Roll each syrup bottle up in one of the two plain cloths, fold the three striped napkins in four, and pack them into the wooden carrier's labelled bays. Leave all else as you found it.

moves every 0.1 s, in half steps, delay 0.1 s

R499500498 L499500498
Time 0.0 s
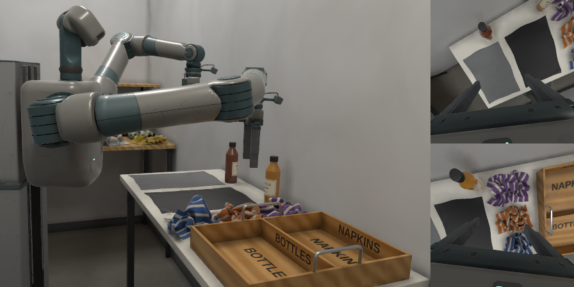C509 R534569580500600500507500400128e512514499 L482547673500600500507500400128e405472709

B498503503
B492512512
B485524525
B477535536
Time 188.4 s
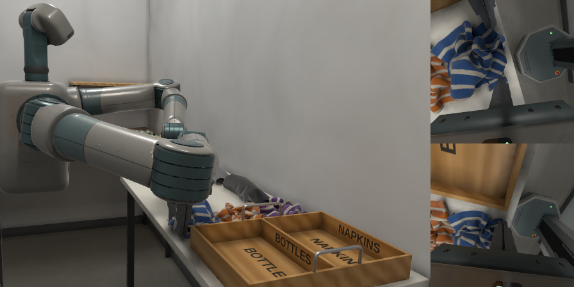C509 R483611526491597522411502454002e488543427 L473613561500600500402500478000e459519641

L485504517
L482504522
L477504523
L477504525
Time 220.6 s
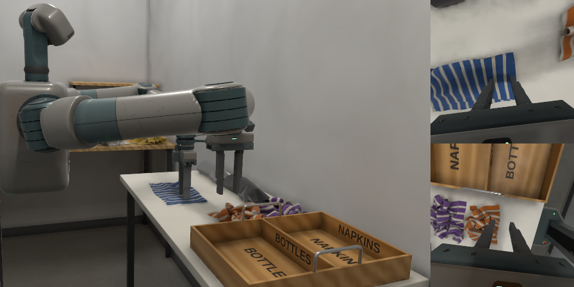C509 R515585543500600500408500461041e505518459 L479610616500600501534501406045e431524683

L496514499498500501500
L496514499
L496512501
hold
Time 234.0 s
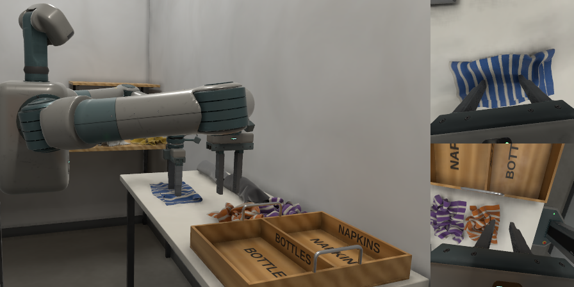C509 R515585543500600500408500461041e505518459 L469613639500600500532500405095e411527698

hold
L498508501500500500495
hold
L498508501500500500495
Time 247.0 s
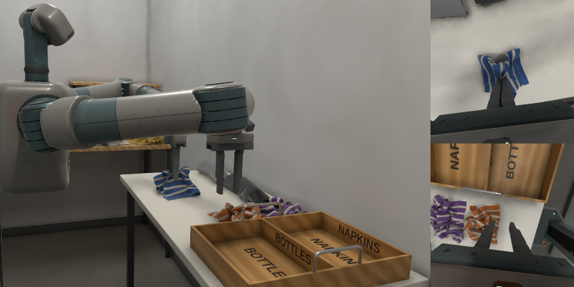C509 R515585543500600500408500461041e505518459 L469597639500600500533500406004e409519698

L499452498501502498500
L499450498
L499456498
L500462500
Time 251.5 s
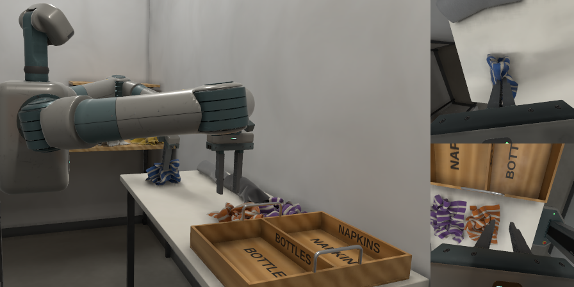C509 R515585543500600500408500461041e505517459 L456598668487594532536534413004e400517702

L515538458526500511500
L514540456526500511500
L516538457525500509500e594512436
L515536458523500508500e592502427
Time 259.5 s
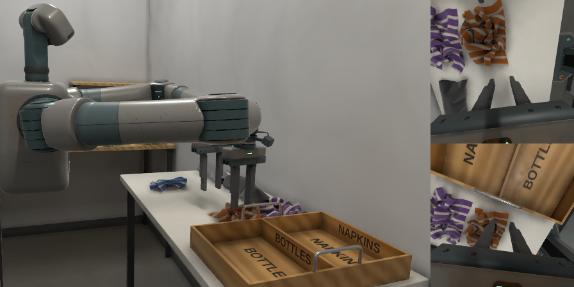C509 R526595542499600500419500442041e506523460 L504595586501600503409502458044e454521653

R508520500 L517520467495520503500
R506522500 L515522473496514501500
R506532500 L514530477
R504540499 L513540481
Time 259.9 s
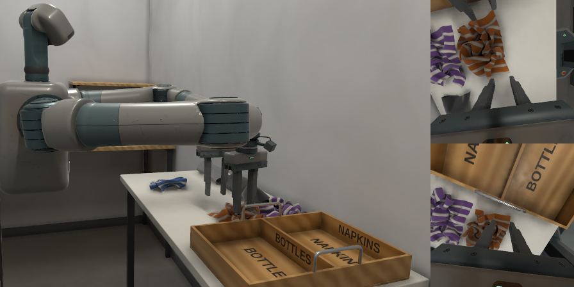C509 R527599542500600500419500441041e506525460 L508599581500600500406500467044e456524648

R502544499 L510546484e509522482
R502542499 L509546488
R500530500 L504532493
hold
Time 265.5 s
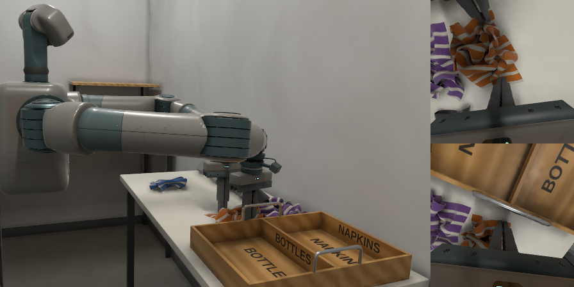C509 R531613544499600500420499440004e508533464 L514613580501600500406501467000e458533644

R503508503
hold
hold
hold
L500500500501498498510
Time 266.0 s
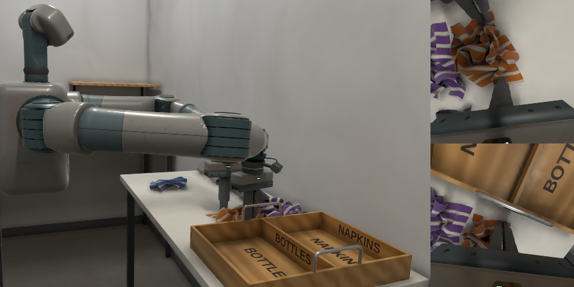C509 R532613545499600500420499440004e508533465 L514613581500600500406500467000e459533644

L498492501501498496511
L498486501
L494484500501500496518
L486486496
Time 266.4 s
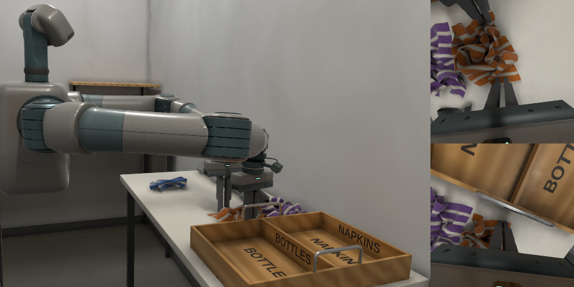C509 R532613545499600500420499440004e508533465 L514612581502600501406502466026e458533644

L479490492501500498511
L477496492
L481500493
L485508494
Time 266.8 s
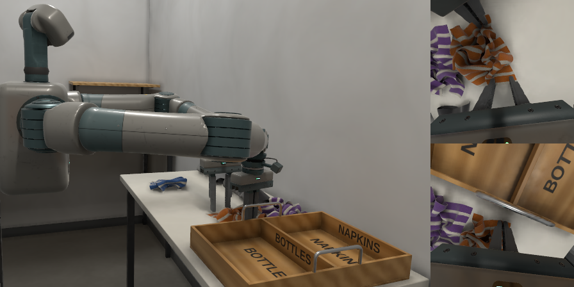C509 R532613545499600500420499440004e508533465 L511610580503600501406503466040e458531645

L490514497
L492518498
L496518499
L496514499
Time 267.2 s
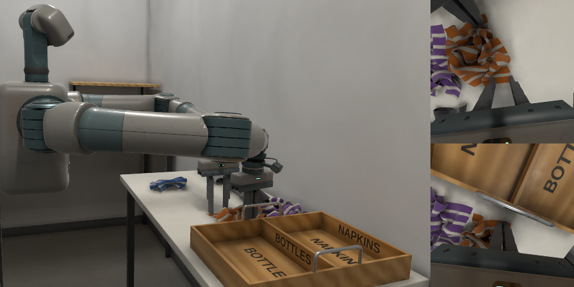C509 R532613545499600500420499440004e508533465 L510612579503600501406503466040e458532646

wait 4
L499504502
L499506502
hold
L498508501
hold
hold
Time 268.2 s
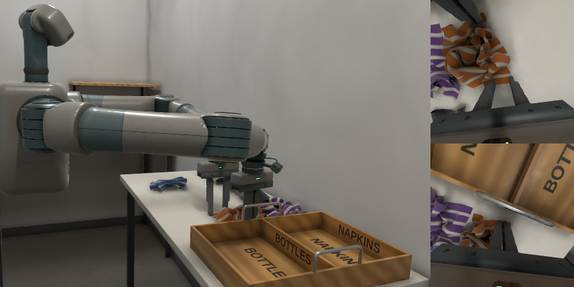C509 R532613545499600500420500440004e508533465 L509613579503600501406503466040e458533646

hold
L499508502502500501496
hold
L501508502501500498493
L503508503501500498500
L505508503501500498497
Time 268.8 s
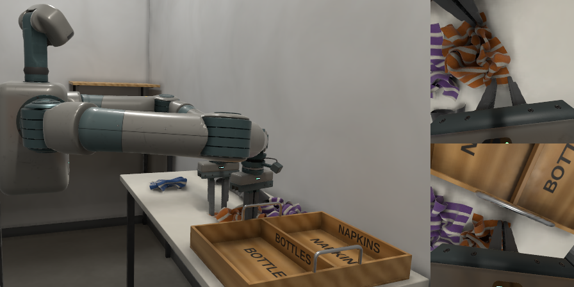C509 R532613545500600500420500440004e508533465 L509613579503600501406503466032e458533645

L505508503
L505508503500500500496
L505508503
L505508503500500500496
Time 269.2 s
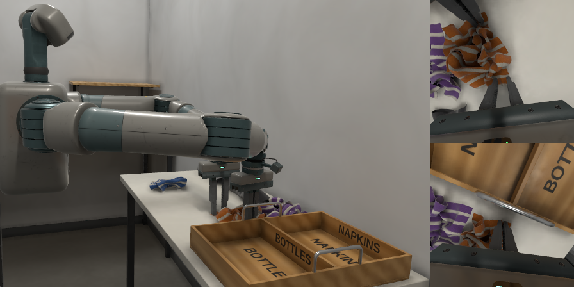C509 R532613545500600500420500440004e508533465 L510613579503600501406503466025e458533645

L506508502
L506508502501500498496
L506508502
L503508503500500500496
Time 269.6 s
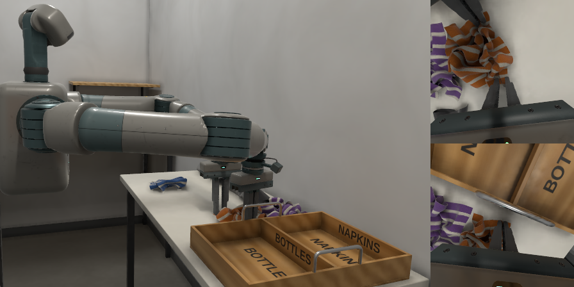C509 R532613545500600500420500440004e508533465 L512613580503600501406503466017e458533645

L505508503500500500500
L505508503500500500494
L507508504500500500494
L508508502500500500495
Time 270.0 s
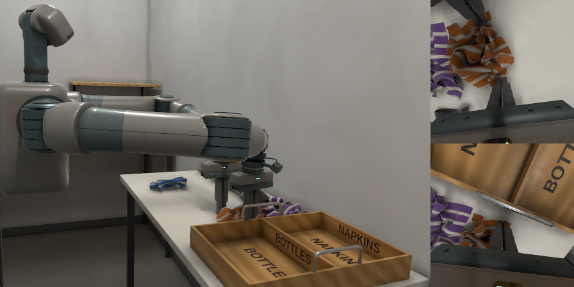C509 R532613545500600500420500440004e508533465 L513613580503600501406503466004e458534645

R498508499500500500495 L506508502
hold
hold
hold
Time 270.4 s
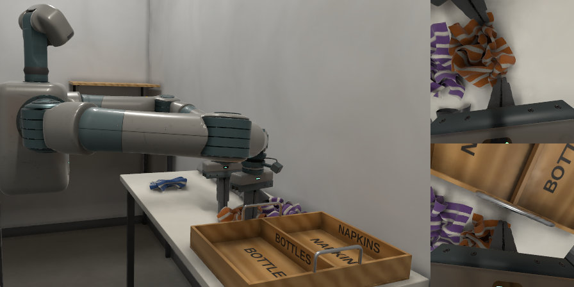C509 R532613545500600500420500440002e508533465 L514613580503600502406503466002e458534644

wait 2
R489492495501502498500 L494492500
R480474491501506498500 L488474499500498500500
R471452486501508498500 L480452499499496498500
R463436484501510498500 L471434499
R459428483501512496500 L467428501501494498500
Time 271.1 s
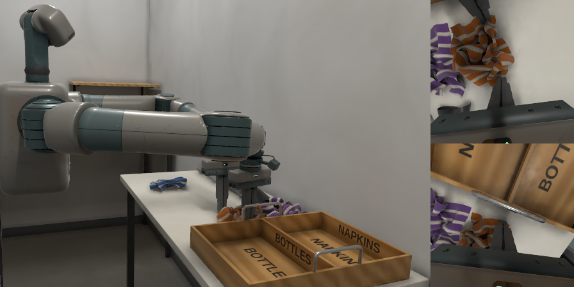C509 R529608543501600501418501443002e507530461 L512608580504600501406504465002e457530647

R457426482501514496500 L464426503501494498500e490444516
R458424485501514496500 L464424503e487444517
R460426485501514496500 L462424504501496498500
R463426492502512494500 L460426510501498496500
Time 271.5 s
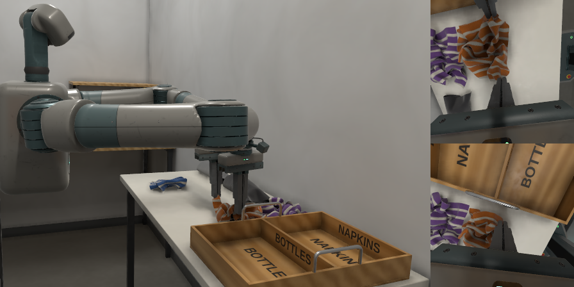C509 R523597540503600501414503449002e505525457 L507597580505600502407505463002e456523649

R464424497504512493500e489458489 L459424514502498494500
R462422502504512493500e489454493 L458422520503500495500
R461422506504512493500e491456496 L454422525503500495500
R460424510504512493500e492456500 L452426527
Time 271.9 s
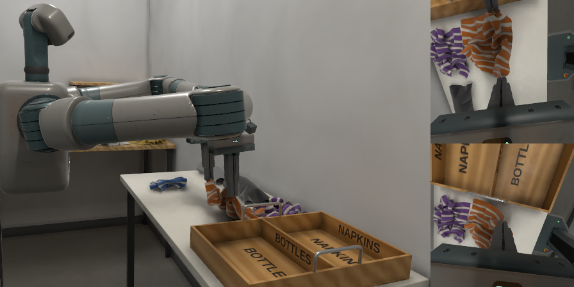C509 R517584539507600503411508455002e503518453 L500584582508600503408509462002e452514654

R460428512504510493500 L451430530502500494500
R459434514502508494500 L448434534
R454438517502504494500 L445438535503500495500
R453442523502502494500 L444442541503500495500
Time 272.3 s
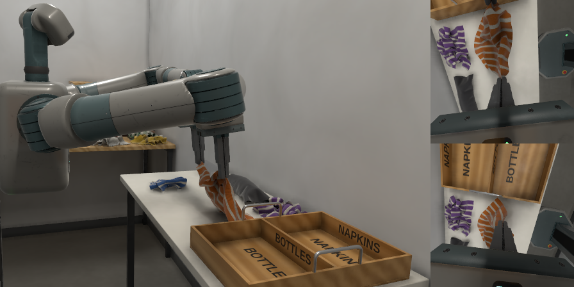C509 R510570541512599504409513461002e501509454 L491570588512599504408512462002e444504662

R447444527503500495500 L441444542503500495500
R446446533503500495500 L440446546
R442448539 L437448552503500497500
R442454540501500496500e500450546 L436452553503500497500e441466551
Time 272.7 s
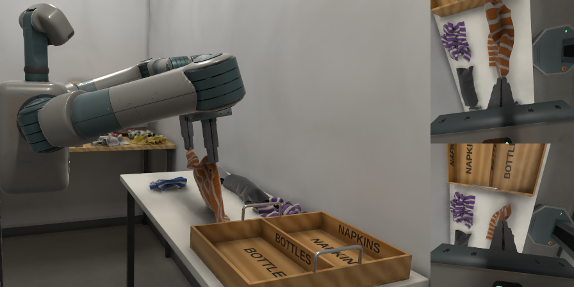C509 R501560546516599506409517462002e501502459 L481560595515599506409516462002e436498670

R442458540501500496500 L436458553503500497500
R442462540501500496500 L439464552501500496500
R444468541 L439468550
R444472541501500498500 L441472553501500498500
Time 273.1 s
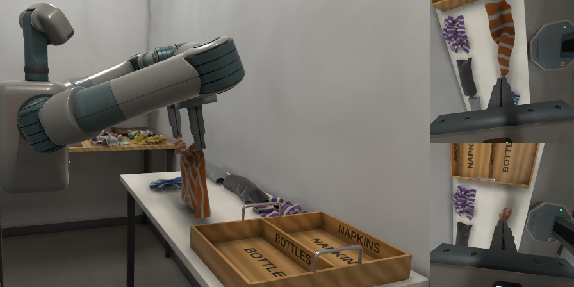C509 R492553553518598507410519462002e501494468 L471553604518598506409519462002e425494679

R443474543502500499500 L438474554502500499500
R443476545 L438476554
R445480543502500499500 L441480551502500499500
R453484537501500498500e491466551 L451484543
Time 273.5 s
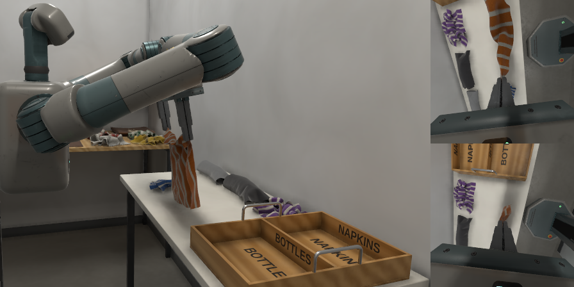C509 R483549559519598507410520462002e501489475 L462549612519598507409520463002e417493685

R463490530e491472541 L462490533
R477494517 L476494521
hold
hold
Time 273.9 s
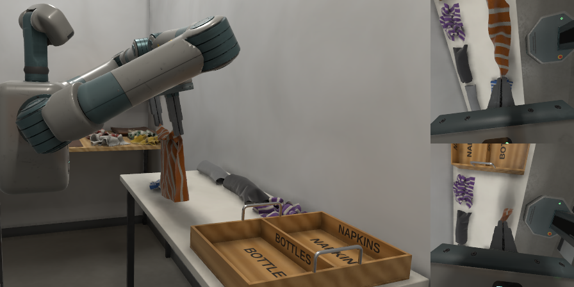C509 R476546565519598507410521462002e499484483 L455546619519598507410520463002e408493690

hold
hold
hold
hold
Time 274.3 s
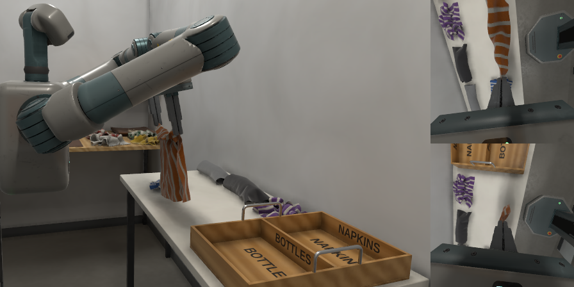C509 R476546565519598507410521462002e499484483 L455546619519598508409520463002e408493690

hold
hold
hold
R499502498 L498500501
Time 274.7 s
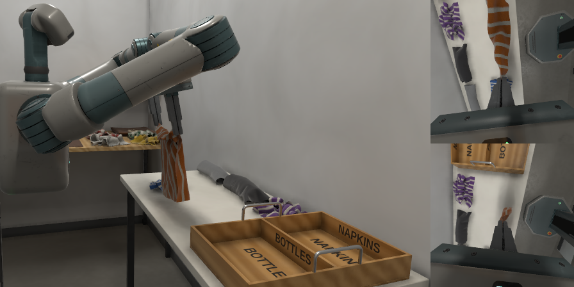C509 R476546565519598507410521462002e499484483 L455546619519598508409520463002e408493690

R499502496 L497500503
R500502494
R500500494 L495502505
R500500494
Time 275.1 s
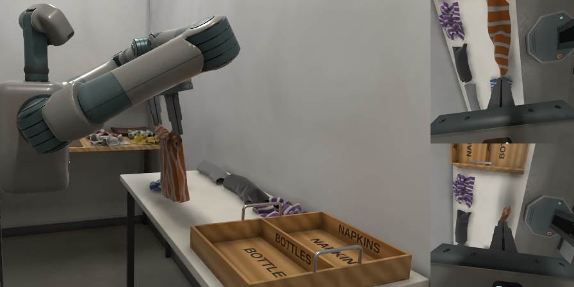C509 R477546564519598507410521462002e499484483 L454546619519598508409520463002e408493691

R502500494 L495502505
R502502494 L497500505
R502502494 L497500505
R500502494 L497500505
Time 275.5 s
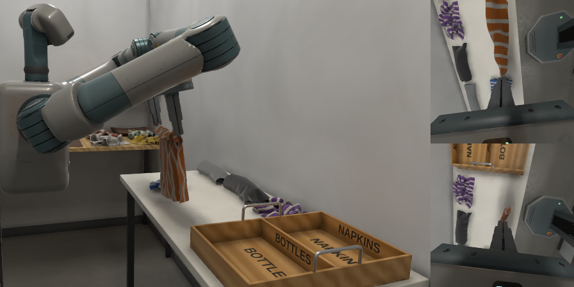C509 R477546564519598507410521462002e499484482 L454546620519598508409520463002e407494691

R500500494
R500500492 L495502503
L495502503
R500502494 L497502505e491496504
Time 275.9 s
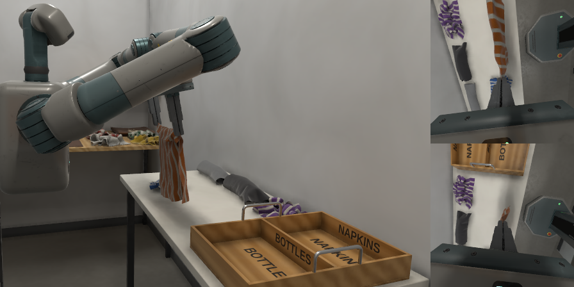C509 R477546563519598507410521462002e499485480 L454546621519598508409520463002e406494692

R500502494 L497500505
R500500492 L497500505
L495500505
R501500496
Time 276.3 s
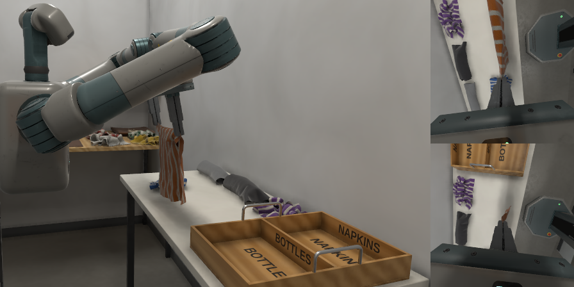C509 R478546562519598507410521462002e499485479 L453546622519598508409520463002e405493693

hold
R499502498
L498502499
hold
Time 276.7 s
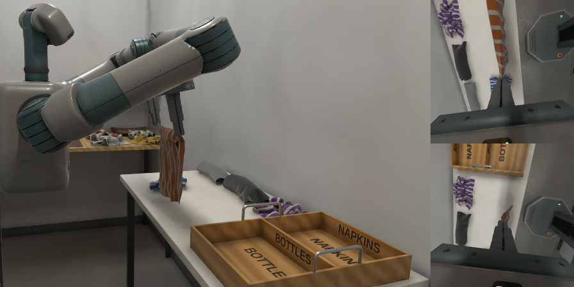C509 R478546561519598507410521462002e499485479 L453546622519598507409520463002e404493693

hold
hold
hold
hold
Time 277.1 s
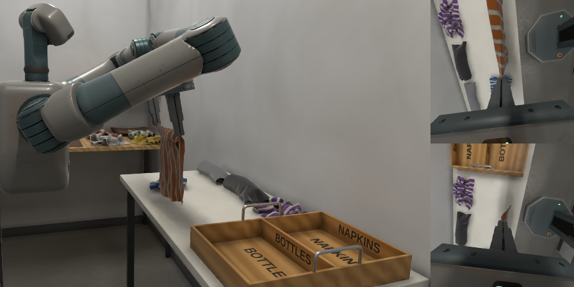C509 R478546561519598507410521462002e499485479 L453546622519598507409520463002e404493693

hold
hold
hold
hold
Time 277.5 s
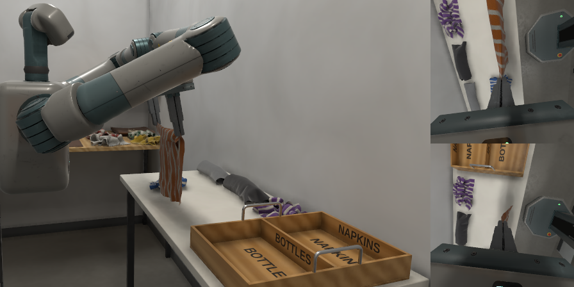C509 R478546561519598507410521462002e499485479 L453546622519598507409520463002e404493693

L498500499
hold
hold
R501506502 L501508498
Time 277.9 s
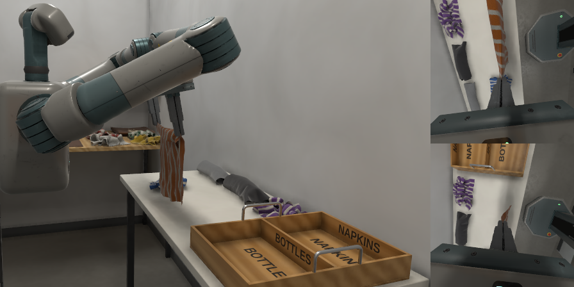C509 R478546561519598507410521462002e499485479 L453546622519598507409520463002e404493693

R503512505 L505514497501498498500
R509522506 L509524498
R516528508502502501500 L514532502500498500500
R526540511501502504500 L523542508499500504500
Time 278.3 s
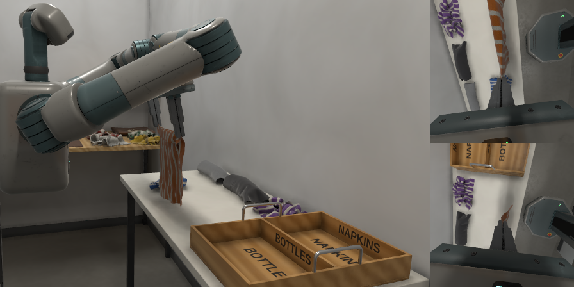C509 R479549562519598507410521462002e500487480 L454549622519598508410521462002e406495693

R534550513498500508500 L534550513498500508500
R542556515496500509500 L542556515497500512500
R543556518495500511500 L545556518495500511500
R545554518497500510500 L545554518496500509500
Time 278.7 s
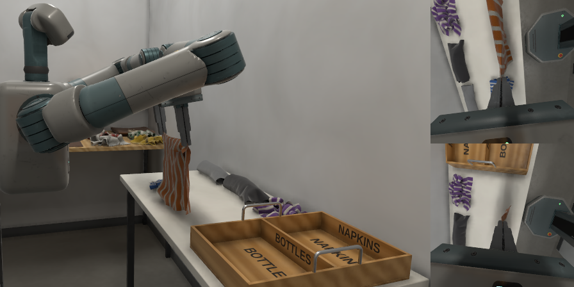C509 R485557565515599506409516462002e504495482 L460557624514599506409515462002e410502693

R545552518497500510500 L545552518496500507500
R547550519497500510500 L547550519498500508500
R549548517496500509500 L549548519497500510500
R549548517496500507500e512534516 L548546521497500510500
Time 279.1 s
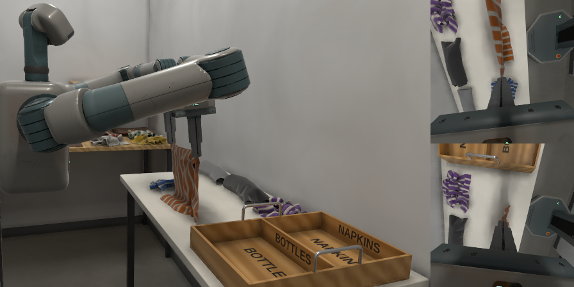C509 R493565568508600503408509462002e507503484 L468566628508600504408509462002e414509693

R549546519498500508500e510530517 L548546521496500507500
R549544519498500508500 L548544521496500507500
R549542519497500510500 L549542519496500507500e523524490
R551540520496500509500 L549540519497500510500
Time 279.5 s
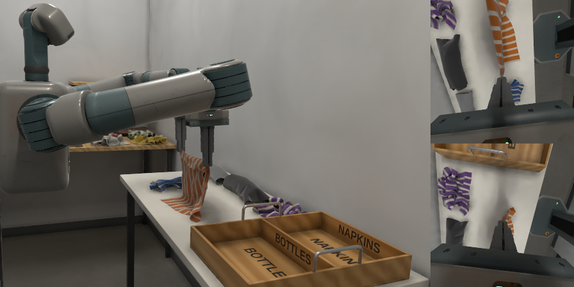C509 R502573572503600501408503462002e509508487 L477573632503600501408503461002e418515692

R553540520496500509500 L551540520497500510500
R555540521496500509500 L554540523496500509500
R556540521496500509500 L556542523496500509500
R558540522497500510500 L558540524496500509500
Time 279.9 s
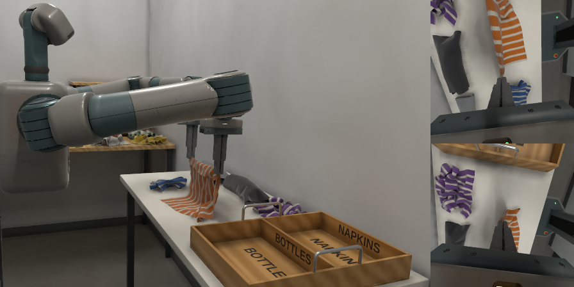C509 R511580576496600498408496461002e510514493 L486580635496600498408496461002e423519689

R560540524497500510500 L558540524497500510500
R560540524496502509500 L560538524497500510500
R558538524496500509500 L558538524497500512500
R555536521496500509500 L556536523496500509500
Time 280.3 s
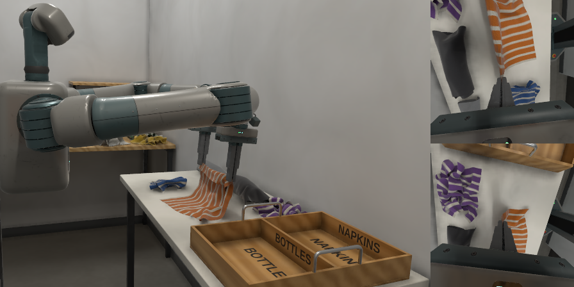C509 R520586579490599496408490462002e511518498 L495586639491599496408490462002e428522685

R551534520496500509500 L550534522496500509500e544518460
R545530516496500507500 L545530518498500508500
R540526515497500505500 L539524517498500506500
R532518513499500504500 L532518513499500504500
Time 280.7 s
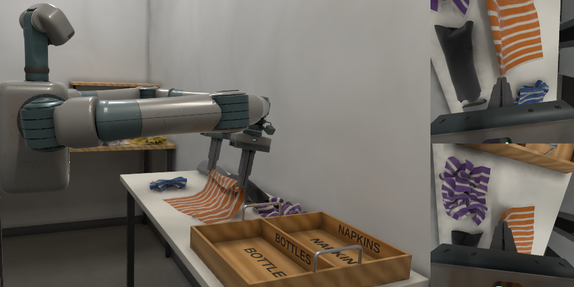C509 R529591583484598493409483462002e511523508 L504592643484598493409483462002e436526679

R525514509499500504500 L524514511499500504500
R513508506
R506504502
L500502500
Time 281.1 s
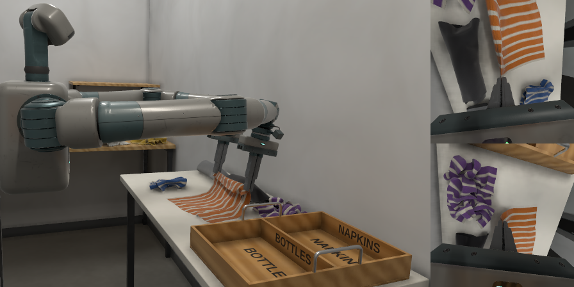C509 R534594585481598492410480462002e510526514 L509594645481598492410480462002e440528674

hold
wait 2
L498500499
R499502498 L495498497
R499504498 L486496490500498500500
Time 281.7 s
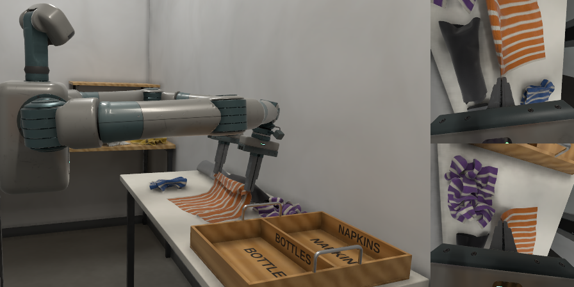C509 R534594585482598492410480462002e510526514 L509595645481598492410480462002e440528674

R499508496499498502500 L477492484500496500500
R500512494499496502500 L469490477499494502500
R500514494499494502500 L462490471499494502500
R498514491500494500500 L457492466499494502500
